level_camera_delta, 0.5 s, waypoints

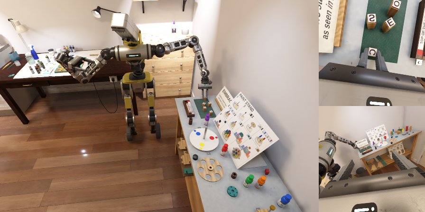R -508 569 1108, 96 19 -22, -23 3 -97, 110. L 384 949 1223, 3 87 -48, -100 0 -5, 21. Base. Camera 983, -1 65 76, 100 2 0

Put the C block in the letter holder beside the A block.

L487468495500500500491 B500500500
